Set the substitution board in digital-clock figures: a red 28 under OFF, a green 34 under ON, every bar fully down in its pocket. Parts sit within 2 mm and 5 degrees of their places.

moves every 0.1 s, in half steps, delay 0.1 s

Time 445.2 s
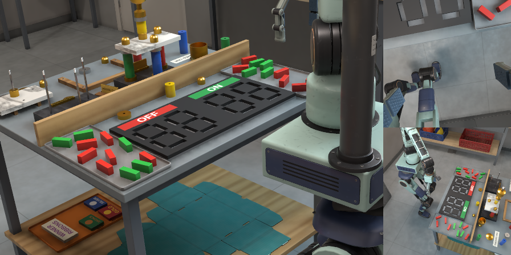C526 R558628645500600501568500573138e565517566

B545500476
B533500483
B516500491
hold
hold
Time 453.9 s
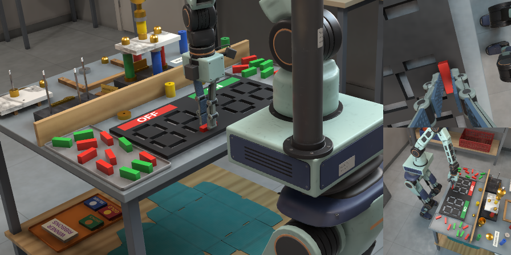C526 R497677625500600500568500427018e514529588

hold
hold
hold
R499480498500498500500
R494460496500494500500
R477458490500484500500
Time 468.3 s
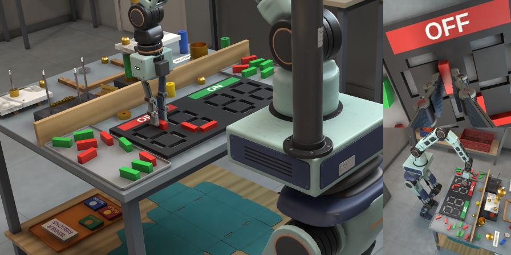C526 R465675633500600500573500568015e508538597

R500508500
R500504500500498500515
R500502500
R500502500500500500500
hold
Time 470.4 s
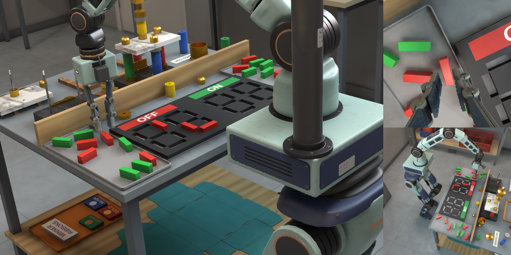C526 R430671622500600500585500552022e491547589

hold
hold
R501512502
R501524502500502500500
R501528502
R499524498
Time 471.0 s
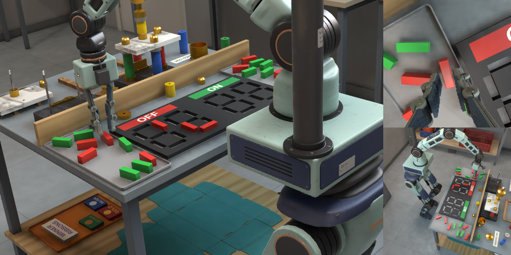C526 R430673622500600500585500552022e490549590

R499516498
R498506501
hold
hold
R500500500498500501487
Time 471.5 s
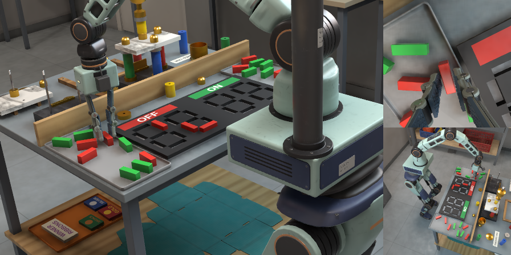C526 R430678622500600500586500551022e489551591

hold
R500500500500500500500
hold
hold
R500500500500500500493
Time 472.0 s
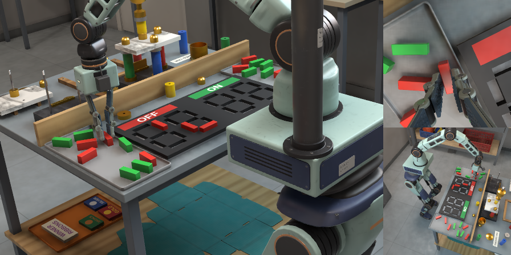C526 R430678622500600500586500551015e489551591

hold
hold
R500478500
R505456502
R526444511500496500500
R554450522500490500500
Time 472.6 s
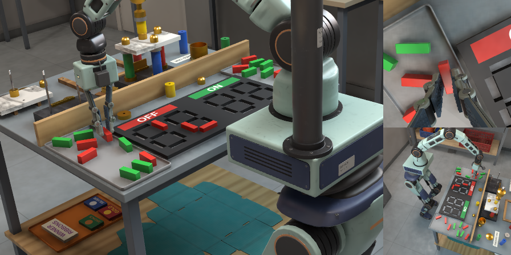C526 R430673623499600500586500551015e490548590

R579468536500488500500
R595488541499486498500
R603498544499486498500
R602500542499486498500
R596504538499488498500
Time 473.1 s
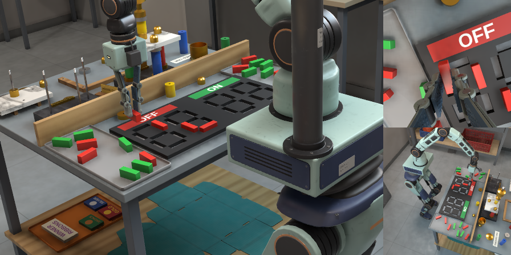C526 R451666632499600500580500561015e505537593

R583506534499490498500
R564512528500492500500
R543518518502494499500
R522520509
R506514504
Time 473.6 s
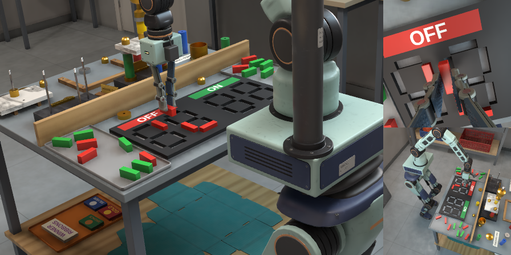C526 R472668640499600500574501567015e515535598

R500508500
hold
R500500500
hold
hold
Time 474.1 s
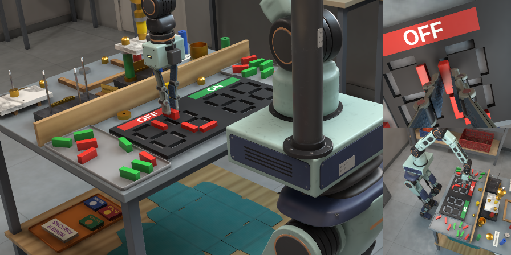C526 R473670640500600500574500568015e515536598

hold
R500502500
R498508501
R498510501
R500510500
R500510500
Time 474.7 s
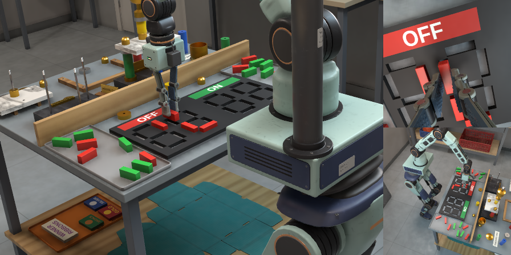C526 R472672640500600500574500568015e514536599

R500512500
R500510500
R500510500
R500510500
R500512500
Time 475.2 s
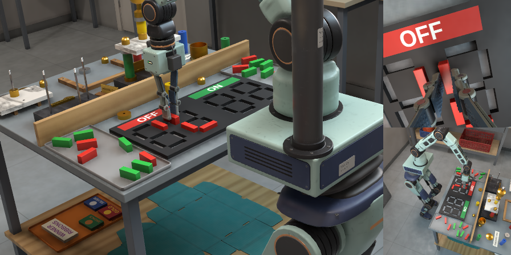C526 R472674640500600500574500568015e513538600

R500514500
R500510500
R500504500500498500515
hold
hold
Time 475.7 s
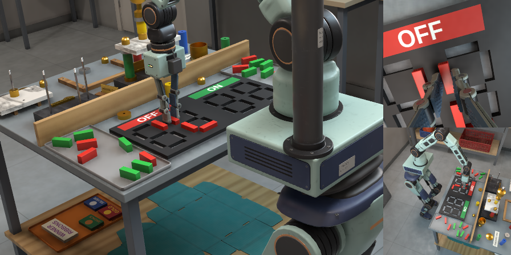C526 R472677640500600500573500568021e512539601

hold
hold
hold
R500480500
R495462496500502500500
R478458480500506500500
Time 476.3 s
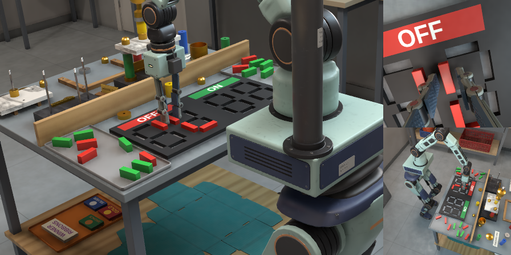C526 R472677640500600500573500568030e513538601

R459466460500510500500
R445480445500512500500
R438492437500514500500
R435500435500514500500
R435502435498514501500
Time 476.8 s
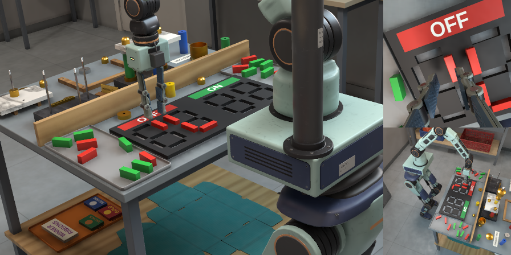C526 R461668629500600501579500561030e508534592

R439504439498512501500
R446508447500510500500
R459512460500508500500
R469514471500506500500
R483514484498504501500
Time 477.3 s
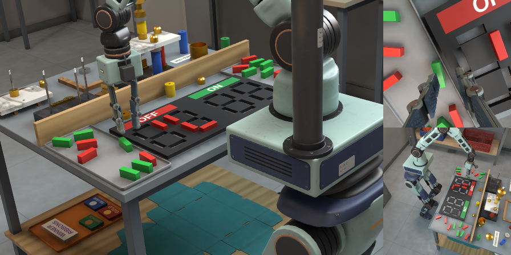C526 R446669614500600500585500552030e499536584

R494510492
hold
hold
hold
R500512500
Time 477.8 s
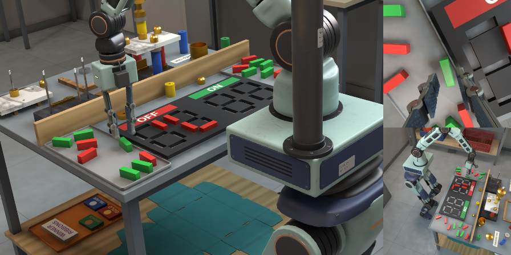C526 R443672612500600500586500551030e497538584

R500522500500498500500e495512512
R500524500e492512511
R500518500500500500479e492510506
R500514500e495508503
Re498504501
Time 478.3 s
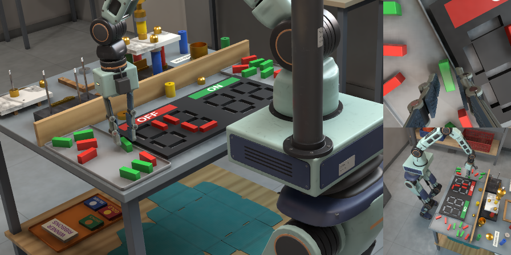C526 R444677611500600499586500551025e495540586

hold
hold
hold
R500478500500500500493
R504454503
R521444519500498500500
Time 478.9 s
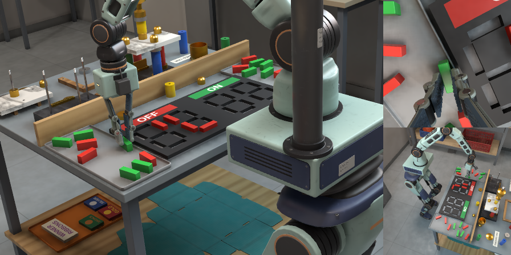C526 R443675612500600500586500551015e495540585

R541450540500496500500
R562470560500494500500
R575488572500492500500
R580498576500492500500
R579500579500494500500
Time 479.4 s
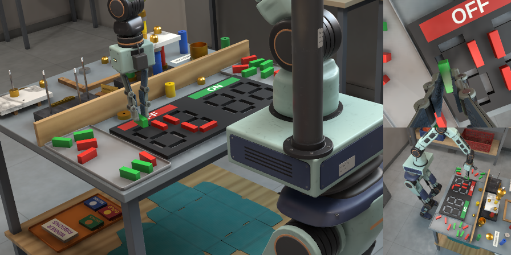C526 R456665623499600500583501555015e507533588

R580500578499494498500
R580500578501494497500
R580500578502494499500
R580500576500492500500
R581500580500492500500
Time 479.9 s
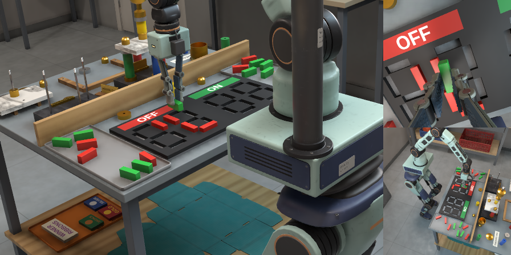C526 R476665643500600500580500560015e519533598

R580502578502494499500
R580502576502494499500
R580500576502494499500
R573504573500494500500
R563506562500494500500e540522534
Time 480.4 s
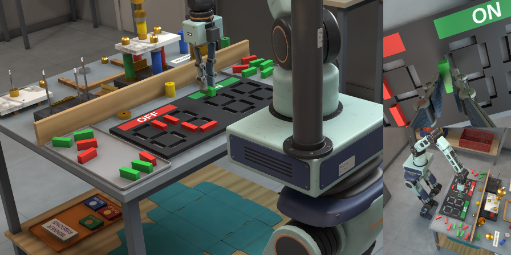C526 R498665664500600500576500565015e530537608

R550514549502496499500
R535518534
R515518517502498499500
R505514504
R500506500
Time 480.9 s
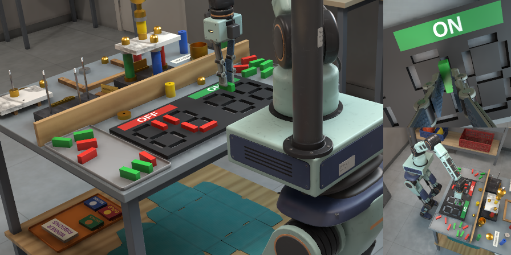C526 R512668677500600500574500568015e537543615

hold
hold
R500500500
R500504500
R500510500500502500500
R500512500
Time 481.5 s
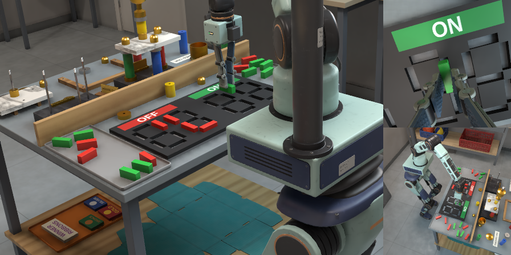C526 R512670677500600500573500568015e537543615

R500510500
R500510500
R500512500
R500512500
R500510500
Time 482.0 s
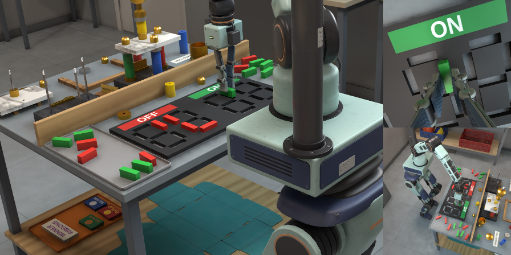C526 R512673677500600500574500567015e536545616

R500510500
R500510500
R500508500
R500506500500500500515
R500504500
